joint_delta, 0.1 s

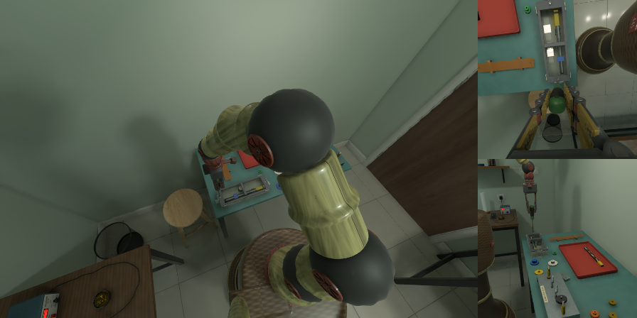R joints -29 3 37 106 -2 34 -68, 435 222 973, 1 -1 -100, -99 -14 -1, 31. Torso joints 266. Base. Camera 46 184 1745, 55 -8 -83, -15 -99 0

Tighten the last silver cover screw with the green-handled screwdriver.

R501505498497505497186471 B500500500
